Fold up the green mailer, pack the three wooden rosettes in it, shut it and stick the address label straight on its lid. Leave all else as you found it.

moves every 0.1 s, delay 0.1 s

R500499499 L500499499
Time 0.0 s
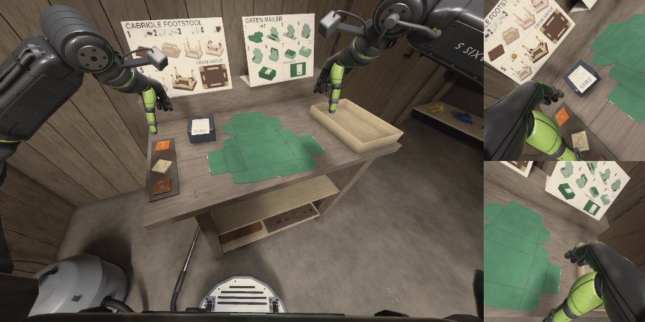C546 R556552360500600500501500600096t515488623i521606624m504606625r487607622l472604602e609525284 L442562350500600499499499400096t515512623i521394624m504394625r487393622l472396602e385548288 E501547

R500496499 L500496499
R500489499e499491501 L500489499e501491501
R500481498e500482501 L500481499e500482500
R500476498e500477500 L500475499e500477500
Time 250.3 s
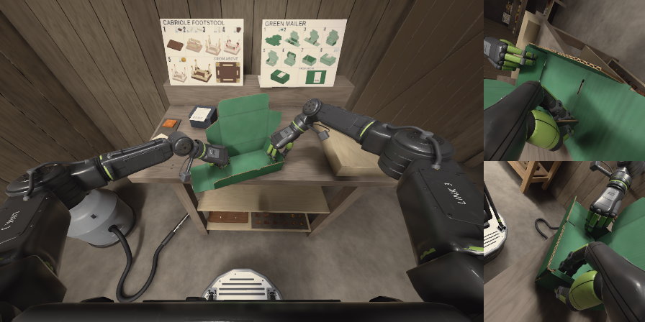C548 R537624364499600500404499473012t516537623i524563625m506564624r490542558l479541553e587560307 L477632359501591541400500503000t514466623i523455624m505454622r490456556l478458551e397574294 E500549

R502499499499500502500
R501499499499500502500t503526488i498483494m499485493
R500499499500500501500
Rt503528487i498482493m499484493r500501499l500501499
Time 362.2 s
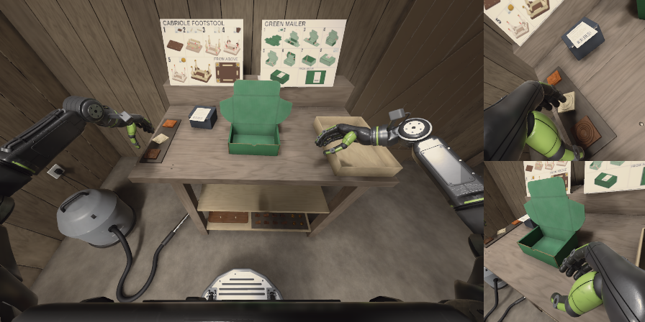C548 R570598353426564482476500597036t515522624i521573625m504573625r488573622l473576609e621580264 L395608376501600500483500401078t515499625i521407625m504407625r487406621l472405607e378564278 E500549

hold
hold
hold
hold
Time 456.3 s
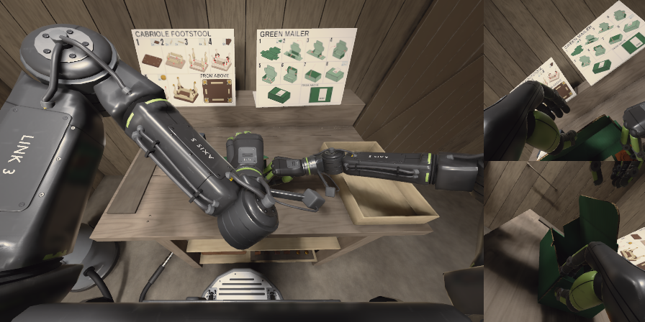C548 R521622331451587504413450507008t513533624i523553626m507558625r490541561l478540555e613554287 L504576322500580560500560420030t515475624i521431625m504431625r488430621l472428609e445521309 E500549

Rt504520492i498490495m499493496r500500499 L499500499500500499500
R499501498t504521492i498489495m499492496 L498505496501500494500e501500500
R498502498 L496510494502501488500e502500500
R498502498t505522492i498488495m499491496r500501499l501500499 L496512496502502487500e500504501
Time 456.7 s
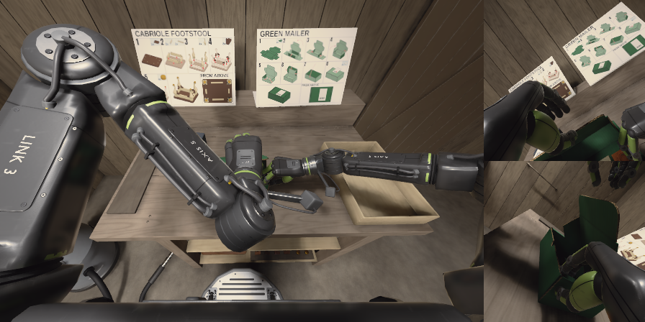C548 R521622331451587504413450507007t513534623i523553625m507558624r490541560l478540555e613554287 L504578321508579561505561421030t515475624i521431625m504431625r488430621l472428609e445521309 E500549

Rt505523491 L496513500502502489500
Rt505524491m499490496 L496513507502501494500
Rt505525490i496487495r500500499 L497513513502500499500e494514505
Rt505526489i496487494m499489495l500501499 L497512516502499500500
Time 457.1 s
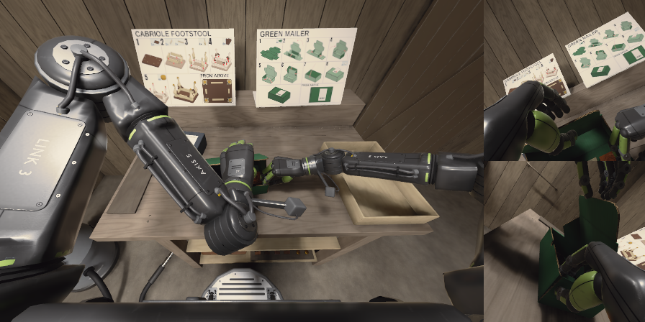C548 R521622331451587505413451507007t513534623i524553625m507557624r490542559l479540554e613554287 L503584324516576563510563423030t515475624i521431625m504431625r488430621l472428609e444526310 E500549

Rt506527489i497486494 L497512515502500500500
Rt507528488i498485493m498488494 L497507509
hold
Rt506530487i495485493m499487494r500501499
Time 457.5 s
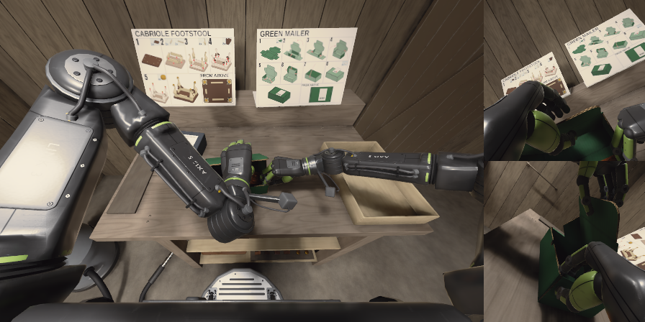C548 R521622331451587505413451507006t514534623i526552625m506557624r490541559l478541553e613554287 L502588329516575565510564424030t515475624i521431625m504431625r488430621l472428609e442528311 E500549

R498502497t506532486l500500499 Lt500496500i500504500m500505500r500504500l500505500
Rt506533485i493485493
Rt507533484m497485492r500500499 Lt500496500i500504500m500505500r500504500l501505500
Lt500496500i500504500m500505500r500504500l501506500
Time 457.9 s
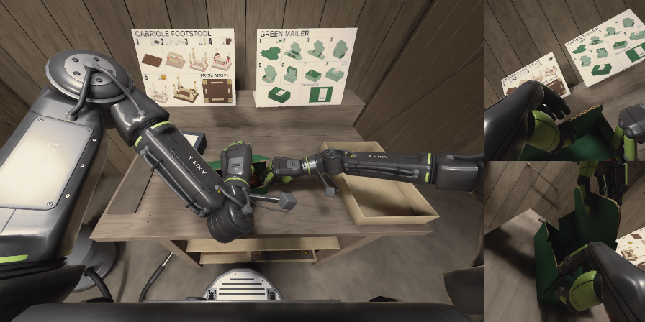C548 R521622331451587504413451507005t514534623i527550624m508558625r490542558l478541552e613554287 L502588329516575565510564424022t515472624i521435625m504435625r488434621l472433609e442528311 E500549

Rt508535482i492485492m497484491 Li500504500m500505500r500504500l500506500
Lt500497500i500504500m500505500r500504500l500505500
Rt509536481i493483491m497483490r500501499 Lt500496500i500505500m500505500r500504500l500505500
Lt500501500i500505500m500505500r500504500l500506500
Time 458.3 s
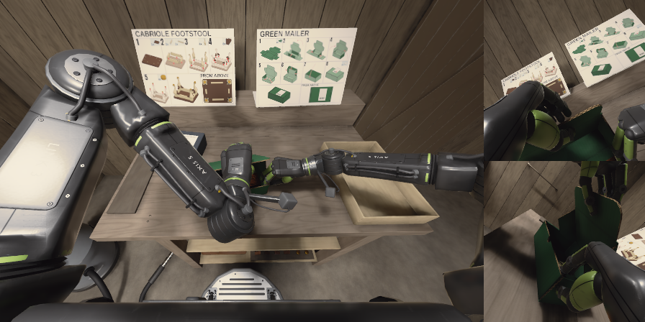C548 R521622331451587504413451507004t512536623i523552625m509558625r490542557l478541552e613554287 L502588329516575565510564424013t515468624i521440625m504442625r488439621l472440609e442528311 E500549

Rt511536480i495480489m496481489l500501499 Li500505500m500505500r500505500l500506500
Rt511537479 Li500505500m500505500r500505500l500505500
Li500505500m500505500r500505500
Li500505500r500505500
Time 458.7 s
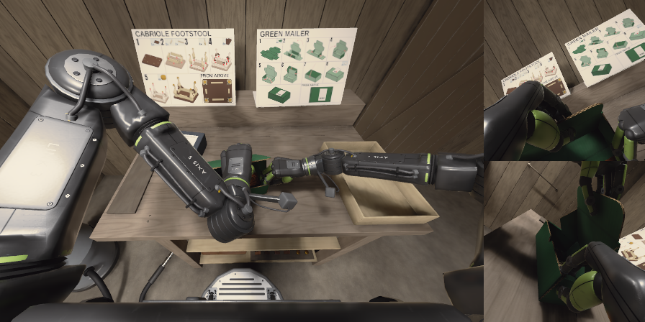C548 R521622331451587504413450506004t512536623i524551625m506558625r490543557l478542551e613554287 L502588329516575565510564424008t515470624i521446626m504448626r488445621l472447609e442528311 E500549

L499499499t501488497i500505498m500503498r500504500
Lt500494500i500502500m500501500
hold
Rt512538479r499500499 Lt501488496i499508497m501504498r500504500l500504500
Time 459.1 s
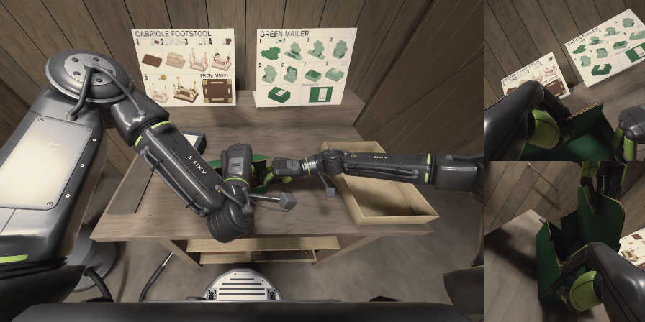C548 R521622331451587504413450506004t512536623i524551625m506558625r490543557l478542551e613554287 L503588329516575565510564424002t515466624i521449626m504449626r488449621l472447609e442528311 E500549

Lt503472487i499516492m501509495r500504500
Lt505461478i498522488m501513492
Lt505463479r501507497
Lt506463479i500523488m501514492
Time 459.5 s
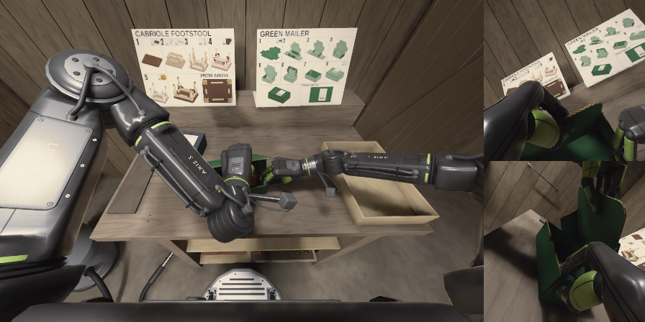C548 R521622331451587504413450506004t512536623i524552625m506558625r489543556l478542551e613554287 L502588329516574565510564424000t516462623i520450625m505450625r487451622l472451609e442528311 E500549

Lt505463479r502508496
hold
Rt513538479i494480489m498480488
hold
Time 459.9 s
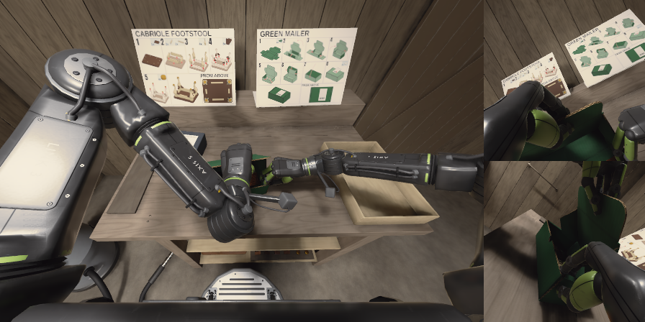C548 R521622331451587504413450506004t512536623i524552625m507558625r489543556l478542551e613554287 L503588329516574565509564424000t516463623i521451625m504451625r487452622l472451609e442528311 E500549

hold
hold
L499498500
L498493506
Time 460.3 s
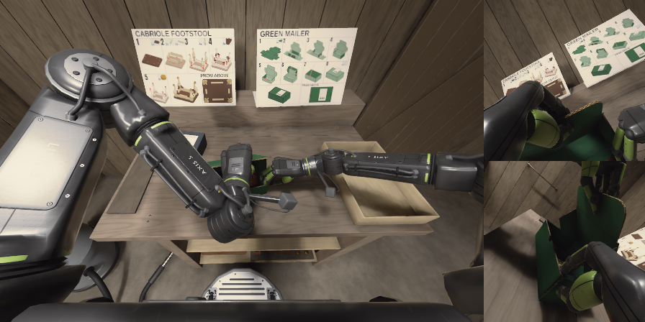C548 R521622331451587504413450507004t513536623i524552625m509558625r489543556l478542551e613554287 L503587329516574565509564424000t516463623i521451625m504451625r488452622l472451609e442528311 E500549

L497488513499499499500
Rt513538478m496480488 L496485516498499499500
L496485517498500500500e482487494
L497487518497500500500e484487493
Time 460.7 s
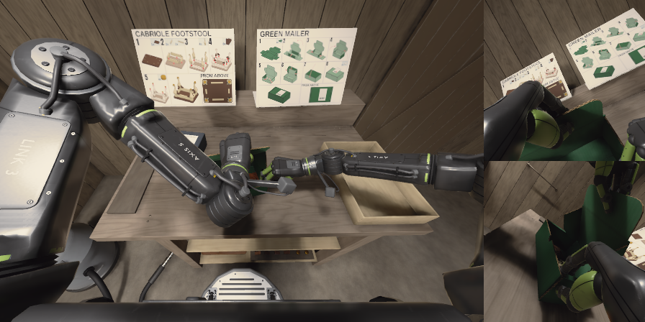C548 R521622331451587504413450507004t513536623i524552625m507558625r489543556l478542551e613554287 L502582335516576563510562422000t516462623i521450625m504452625r488453621l472451609e435523309 E500549

L497488519496500499500e482491494
L496489519496500499500e482493494
L496490520496499499500e485494495
L496492519499499500500e490497497
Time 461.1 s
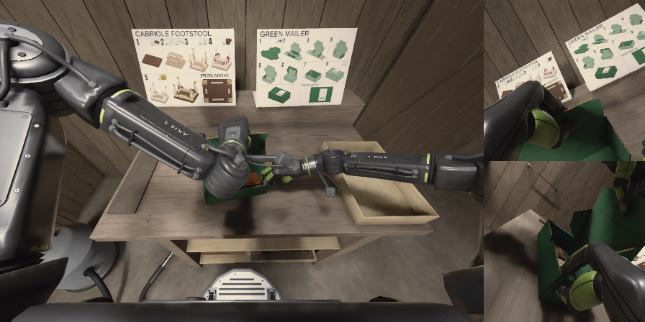C548 R521622331451587504413450507004t513536623i524552625m507558625r489543556l478542551e613554287 L501577344517580558510557419000t516462623i521450625m504451625r488453621l472451609e428519306 E500549

Rt514538478i494479489 L496495519503500500500e495501499
L497499517509500501500
L497502514513499502500t503465480i497524487
L498506509515499502500l501502499
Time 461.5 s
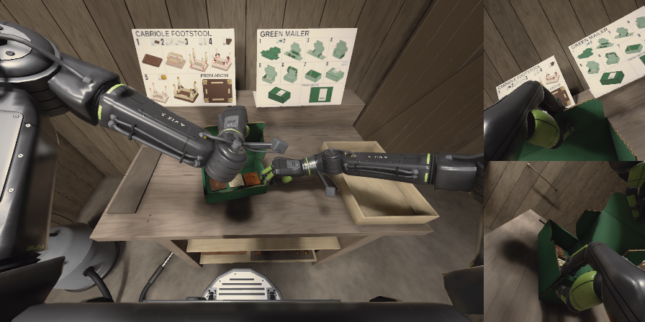C548 R522622331451587504413450507004t513536623i524552625m507558625r489543556l478542551e613554288 L499575352515573567509566426000t516461623i521450625m504451625r488452622l472451610e428520307 E500549

L500509505516500502500e514519510
L500511503516500502500e511528512
L500512502516500501500e508534512
L500514501516500501500e510534510
